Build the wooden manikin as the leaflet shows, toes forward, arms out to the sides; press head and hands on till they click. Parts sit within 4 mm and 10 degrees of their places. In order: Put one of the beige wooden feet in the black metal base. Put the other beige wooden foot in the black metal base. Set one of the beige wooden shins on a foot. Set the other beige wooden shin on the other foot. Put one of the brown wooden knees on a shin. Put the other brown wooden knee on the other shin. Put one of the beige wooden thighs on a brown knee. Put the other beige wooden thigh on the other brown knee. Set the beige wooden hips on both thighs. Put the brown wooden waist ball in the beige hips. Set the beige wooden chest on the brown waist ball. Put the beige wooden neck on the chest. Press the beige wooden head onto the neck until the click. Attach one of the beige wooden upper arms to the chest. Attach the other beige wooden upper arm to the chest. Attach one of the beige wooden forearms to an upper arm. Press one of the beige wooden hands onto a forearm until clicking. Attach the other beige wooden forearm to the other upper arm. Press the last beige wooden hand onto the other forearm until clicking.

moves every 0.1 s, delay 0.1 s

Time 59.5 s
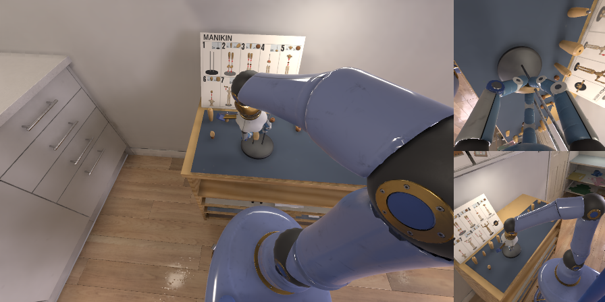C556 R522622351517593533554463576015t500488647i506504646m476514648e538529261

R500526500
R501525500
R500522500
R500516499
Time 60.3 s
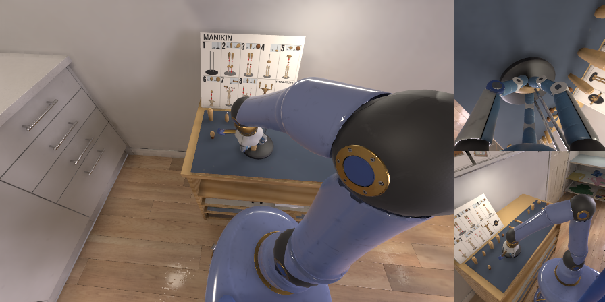C556 R522636351517593533554463576015t500489647i506504646m476514648e535530268

hold
hold
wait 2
Rt500497499i503501500m497502500
hold
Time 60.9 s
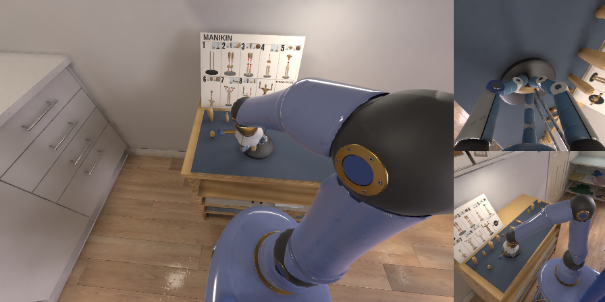C556 R522636351517593533554463576015t500488647i506504646m475514648e535530268

Rm497502500
Rt500496500i502502500
Rt500495501i502502500m499500499
Ri502502500
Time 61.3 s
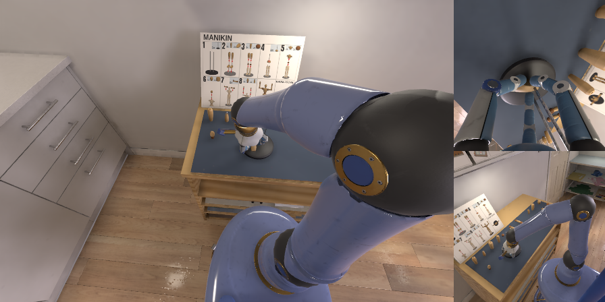C556 R522636351517593533554463576023t500483646i509505646m473516648e535530268

Ri503501500m500500499
Rt500495501i503502500
Rt500494502i504502501
Rt500493502i504502501
Rt500493502
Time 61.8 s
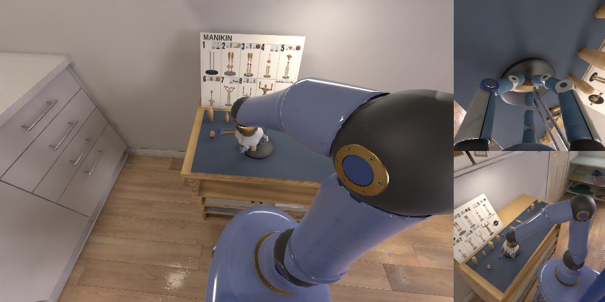C556 R522636351517593533554463576027t500482646i513508646m473516647e535530268

Rt500493502
R500500500t500493502
R500497500
R500493499
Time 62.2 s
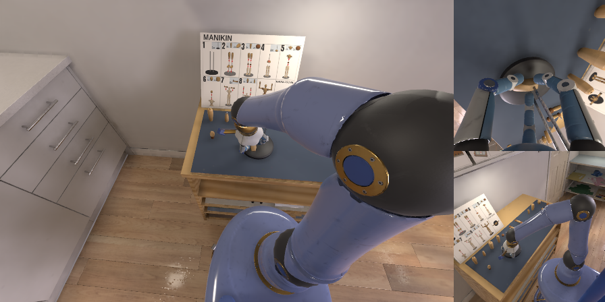C556 R523636351517593533554463576031t500478647i515509646m473516647e535530268

R500484499t500498502
R500474500t500504500
R500463500t500505499
R500454501t500505498
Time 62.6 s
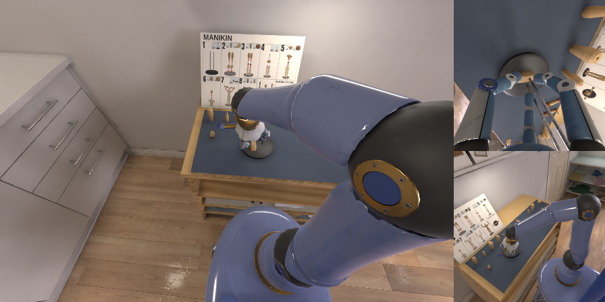C556 R522625351517593533554463576031t500478648i515509646m473516647e538530262

R501445501
R501440500
R502439499499500499500
R504442499499499499500e508500495
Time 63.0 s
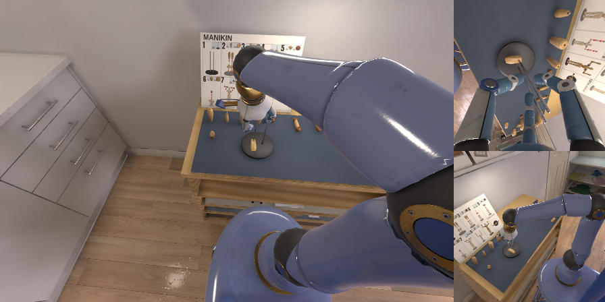C556 R523600351517593533553463576029t500481647i515509647m473516647e542529255

R510452498498497498500
R518464495497494497500
R528480492496491496500
R537494489495488496500
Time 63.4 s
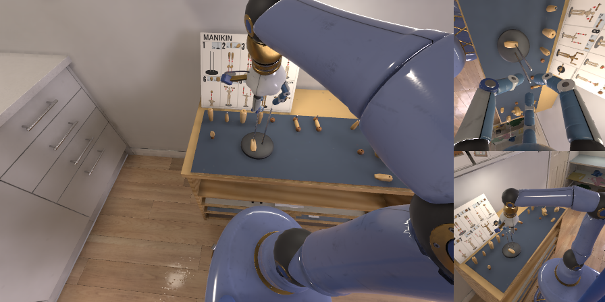C556 R532585348517594531543465583029t500481647i515509647m473516647e546530252

R546508487493486495500
R552519485492483494500
R554524484492482494500
R556525482491482494500
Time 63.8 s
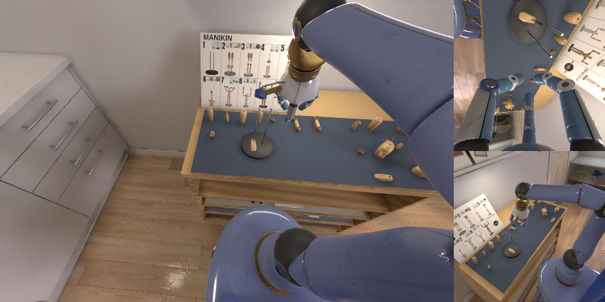C556 R551591342517595525521471593029t500481647i515509647m473516647e551531245

R556526482491481494500e512503491
R556526483492481495500e512503494
R556526483492481495500e509502498
R556526483491481495500e506501502
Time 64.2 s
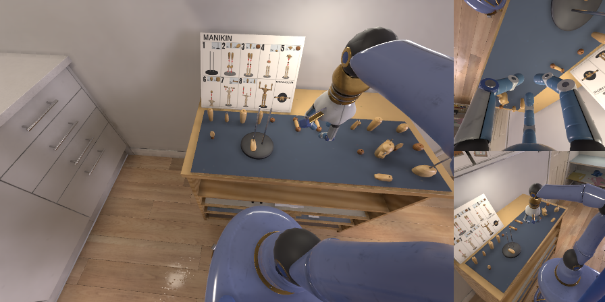C556 R575603334517597518492483598029t500481647i515509647m473516647e555532242

R555526483491481496500
R556526483492480496500
R556526483492480496500
R556526484492481496500e503498524
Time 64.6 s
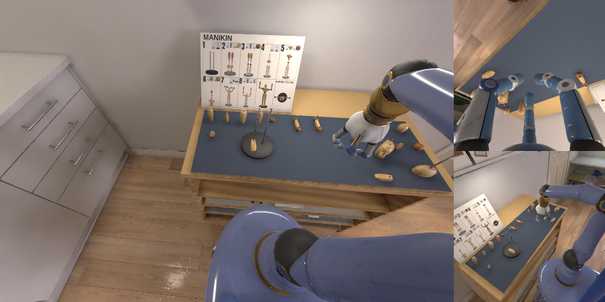C556 R599614326516598511463495593029t500481647i515509647m473516647e556531248

R554524485492482496500e522504515
R553523485493482497500e542511502
R551523485493482497500e549517496
R548522486493483497500e545519496
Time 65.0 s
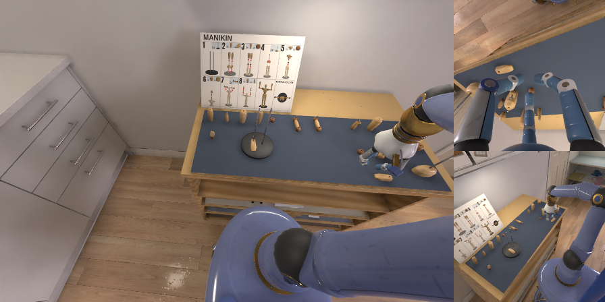C556 R623626318516599504436507577029t500481647i515509647m473516647e572536250

R541518489494486497500
R533514491495489498500
R522510494497493498500
R514506496498496498500
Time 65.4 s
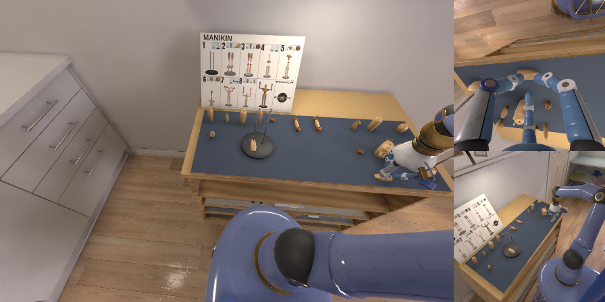C556 R636632314517599500426513566029t500481647i515509647m473516647e585543248

R507502499499498499500
hold
hold
hold
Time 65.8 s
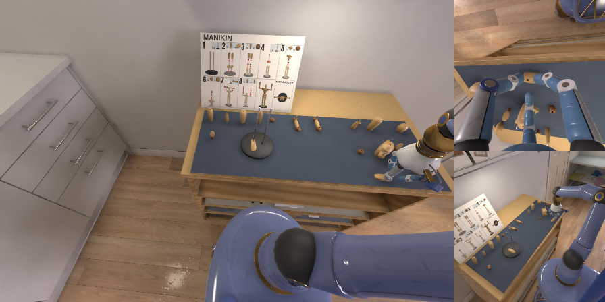C556 R637632314517598500425513565029t500481647i515509647m473516647e587544248

hold
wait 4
R499499500
hold
hold
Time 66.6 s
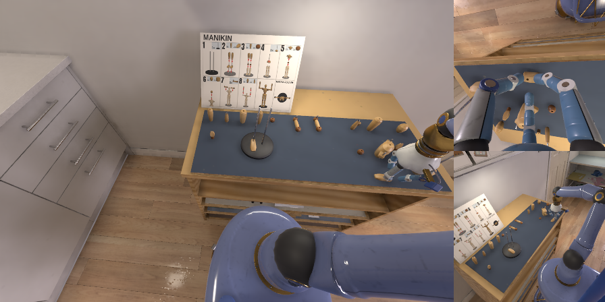C556 R637632314518598500425513565029t500481647i515509647m473516647e586544248

hold
Rt500503501i497499501m497502500
hold
Rt500503500
Rt500505499i497498499m498501499
Rt500505499
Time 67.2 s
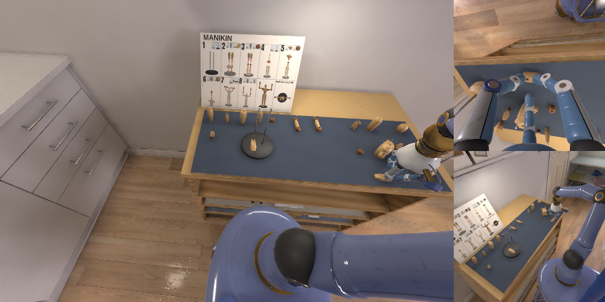C556 R637632314518598500425513565027t500485647i512508647m470517647e586544248

Ri498498499
hold
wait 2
R500502500
R500505500500500499500
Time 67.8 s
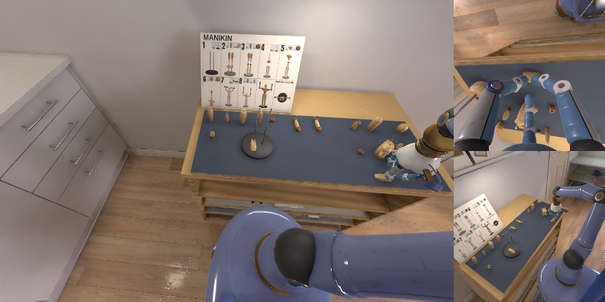C556 R637632314518598500425513565023t500489647i510506646m469518646e586544248

R499510500
R498514500
R499516500
R499515500
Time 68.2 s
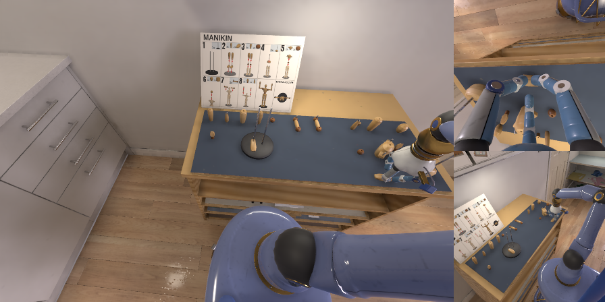C556 R636637314518598500425514565023t500489647i510506646m469518646e588545249

R500510500
R500505500
hold
hold
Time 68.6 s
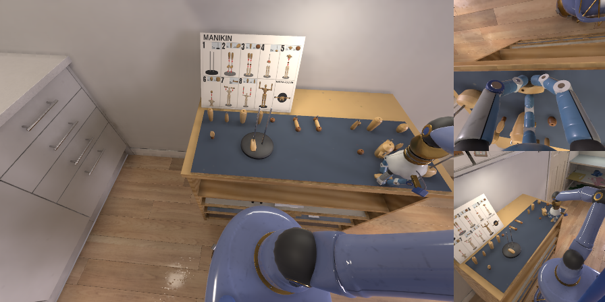C556 R636641314518598500425514565023t500489647i510506647m469518646e589546249

R500499500i500501501
hold
R500499500
hold
hold
Ri500500499m502499501
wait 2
Rm502499501
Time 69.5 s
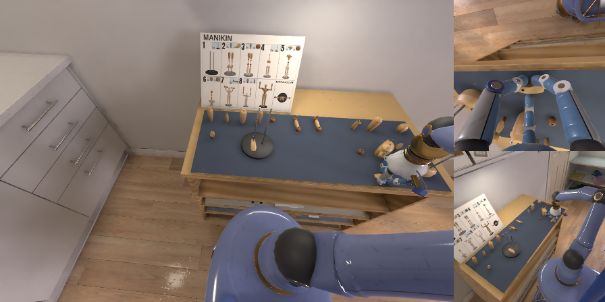C556 R636641314518598500425514565022t500489647i510506646m471517647e589546249

Rm502499501
Rm503498500
Rm504498500
Rm504498500
Rm504498500
Rm504498499
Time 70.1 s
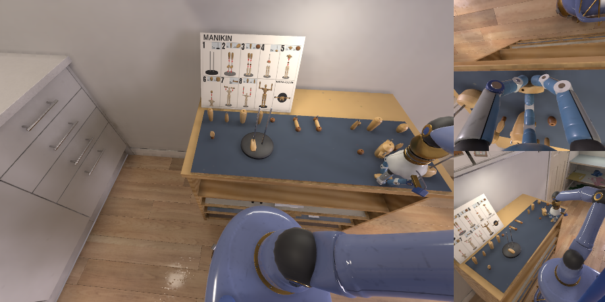C556 R636641314518598500425514565019t500488647i510506646m475515648e589546249

Rm504497499
Ri499499501m504497499
Rt500502500i498499500
Rt500504500i497499500
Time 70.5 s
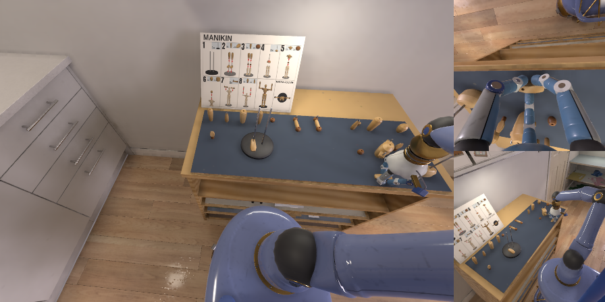C556 R636641314518598500425514565018t500488647i511506647m476514648e589546249

hold
Rt500504499i497501499
hold
Rt500501499i499503499
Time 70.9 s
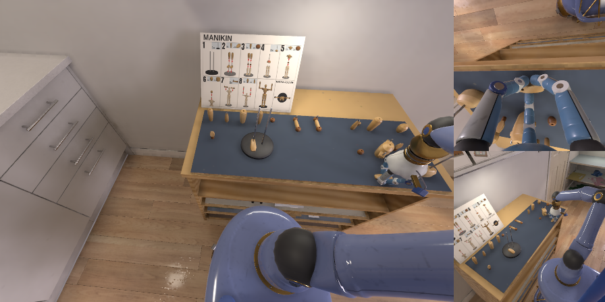C556 R636641314518598500425514565015t500492647i510505647m476513648e589546249

hold
hold
hold
hold
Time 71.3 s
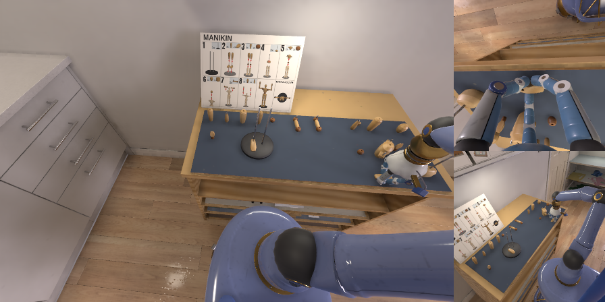C556 R636641314518598500425514565016t500492646i510506646m476514648e589546249

Rt500497500i500500501m496502500
Rt500498499i500499501m497502500
hold
Rt500497500m498502500
Rt500498501m498501499
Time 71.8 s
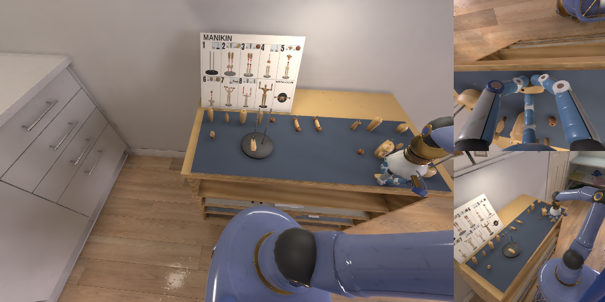C556 R636641314518598500425514565021t500488646i510505647m472516648e589546249

Ri500500499
Rm499501499
Ri500501500
hold
hold
R501500500
R502500499
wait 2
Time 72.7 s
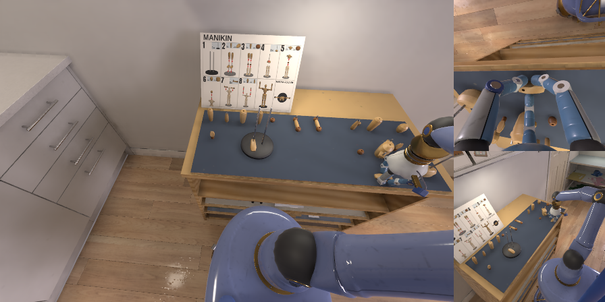C556 R637641314518598500425514565022t500488646i510506647m471517647e589546249

hold
Rm502499501
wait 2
Rm503498500
Rm504498500
Rm504498500
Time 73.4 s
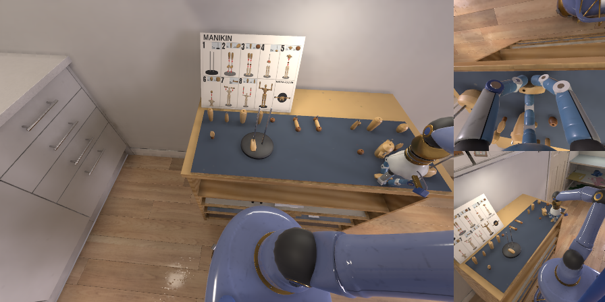C556 R637641314518598500425514565020t500488646i510506647m474515648e589546249

Rm504498500
Rm504497499
Ri500499499m505497498
hold
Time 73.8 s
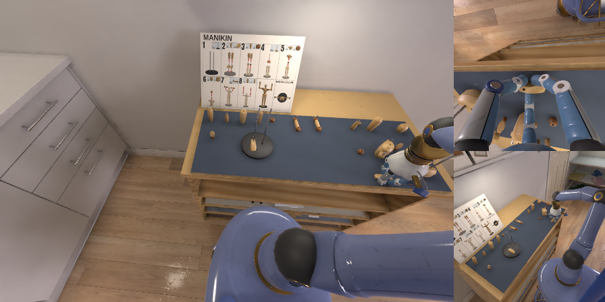C556 R637641314518598500425514565018t500488646i510506647m476514648e589546249

Ri500500499
Rt500501500i499501499m504498499
Rt500504500i498502500
Ri497502500
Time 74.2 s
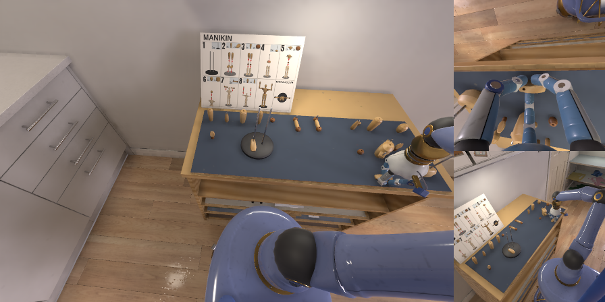C556 R637641314518598500425514565018t500488647i511505646m478513647e589546249

Rt500504499i496502500
Rt500504499
Ri496501500
Ri496500499
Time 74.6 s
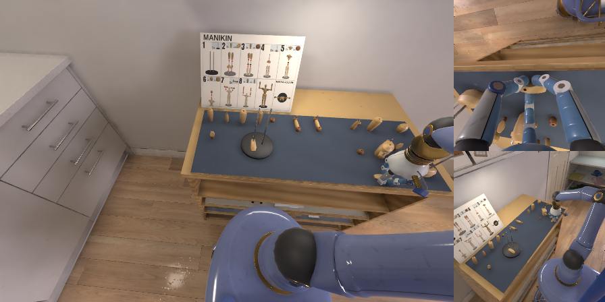C556 R637641314518598500425514565016t500491647i510507647m477514648e589546249

hold
hold
hold
hold
R500495500
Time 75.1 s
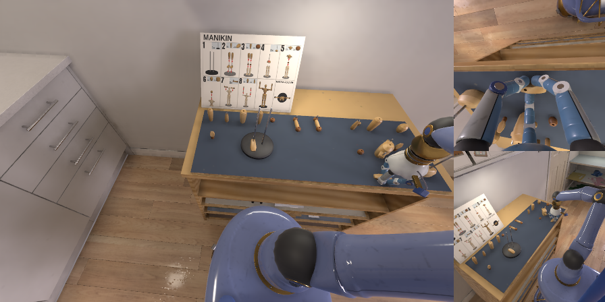C556 R637641314518598500425514565015t500492647i509507647m477514648e589546249

R500490500
R500488500
R500489500t500496500i503498500
R500493500t500498499i505498500
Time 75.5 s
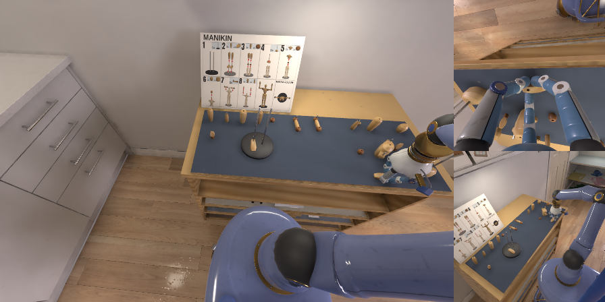C556 R637637314518598500425514565013t500493646i508507647m478513647e587545248

Rt500498499i505497500
Rt500498499i502499499
Rt500498500i499501500
Rt500499501i498502500
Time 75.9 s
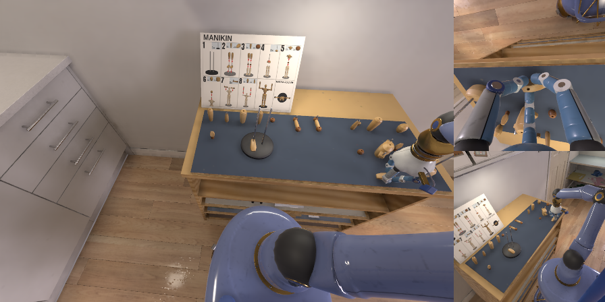C556 R637636314518598500425514565016t500489646i513504646m480512647e587544248

Rt500504500
Ri497501500
Ri496501500
Rt500504500i497501500
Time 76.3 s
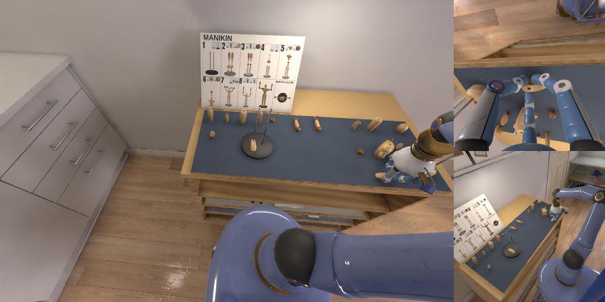C556 R637636314518598500425514565014t500491646i510506647m479513647e587544248

Rt500503500i499500500
Rt500502500i500499499
R500502500t500499500
R500505500t500497499
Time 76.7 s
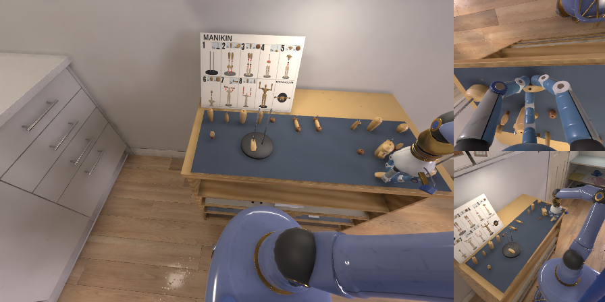C556 R637636314518598500425514565014t500492647i510506646m479513647e587545248

R501506500
R501504500t500499499
R500502500t500501500i500501501
hold
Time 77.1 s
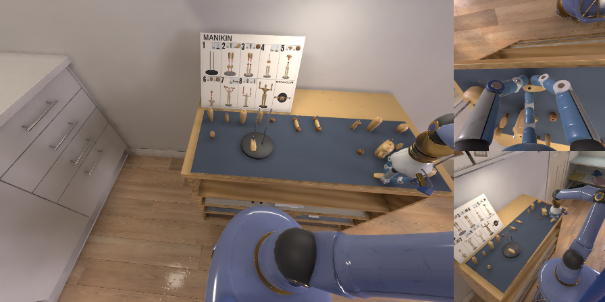C556 R637638314518598500425514565015t500489646i510505646m479512647e588545248

Ri500502501
Rt500502500
Rt500493500i504502499m507496500
Rt500487500i510505499m502498500
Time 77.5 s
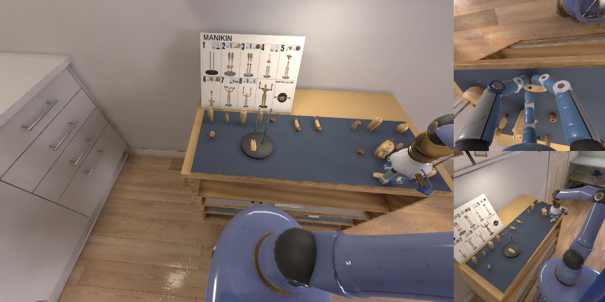C556 R637638314518598500425514565015t500490647i511507647m480512647e588545248

Rt500482500i516508499m497501500
R500497500t500488500i514508499m494503499
R499495500i507504500
R498493500t500499500i500501500m497502500
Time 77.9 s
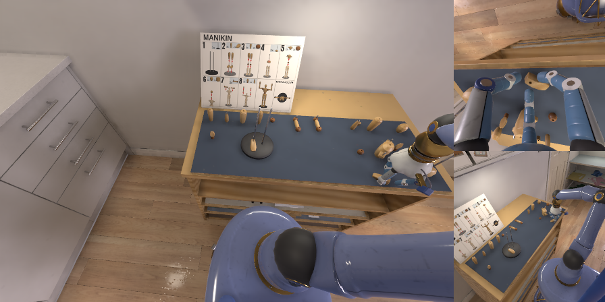C556 R637637314518598500425514565037t500473647i525514646m479512647e588545248

R498492499i498499501
R498491499
R498491499500501500500
R498492499
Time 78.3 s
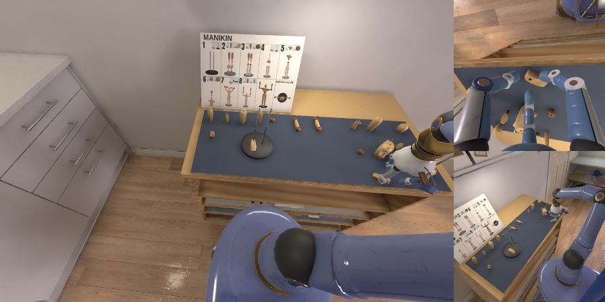C556 R636634314518598500425514565038t500473647i524514647m477513647e586543248

R498494499
hold
hold
hold
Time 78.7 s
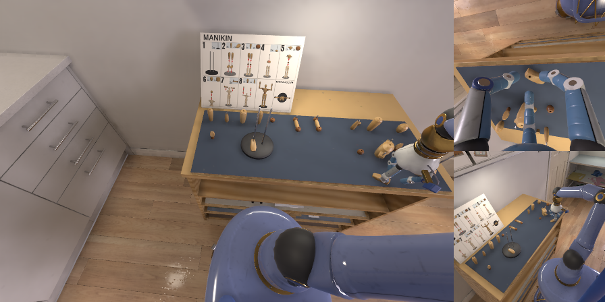C556 R635632313519598500426514565038t500473647i524514647m477513647e585543247

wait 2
Rt500503501i498499501m497502500
hold
Rt500503501i498499501
Rt500503501i498498501m497502500
Rt500503501i498498501m497502500
Rt500504501i497499501m496502500
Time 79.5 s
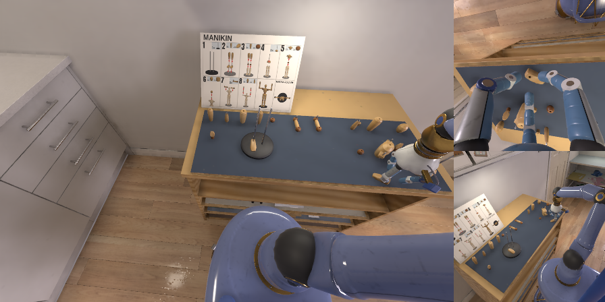C556 R635632313519598500426514565037t500477648i522512648m473515647e585543247

Rt500505500i497499500m496502500
Rt500506499i496498500
Rt500507498i496498499
Rt500507498i496497499
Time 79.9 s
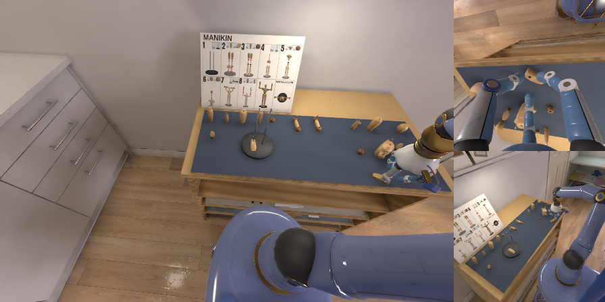C556 R635632313519598500426514565033t500483648i518511649m469518647e585543247

Ri496497499
Ri496497499
Ri496498499
R499500500500502500500i496498499e496497504
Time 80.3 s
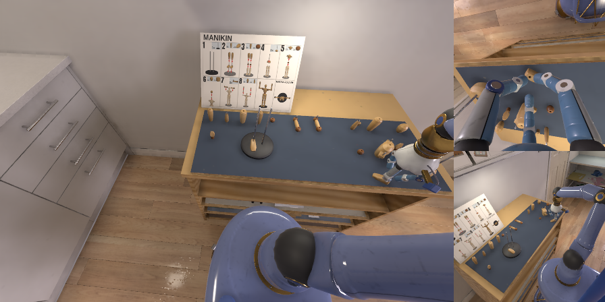C556 R635632313519598500426514565026t500489646i514508648m469518647e585543247

R499501500500506500500e496497506
R498502501500512500500
R497503501500517500500
R496506501499520500500
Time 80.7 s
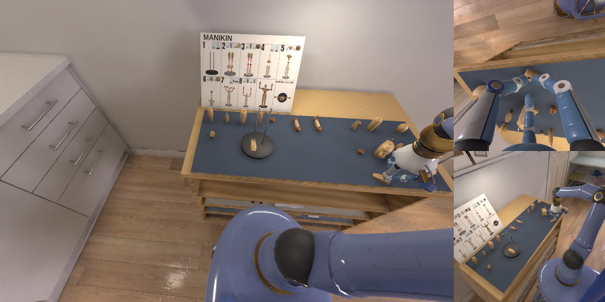C556 R635633313518598498435514574024t500489646i511506647m469518647e583542251

R496509501499521500500
R497512501500517500500
R497513500500512500500
R498513500500507500500
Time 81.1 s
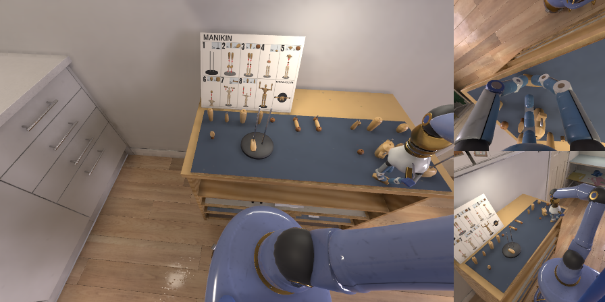C556 R633638313517598492459515590024t500489646i510506647m469518647e585542255

R499511500
R500507500
R500503500
hold
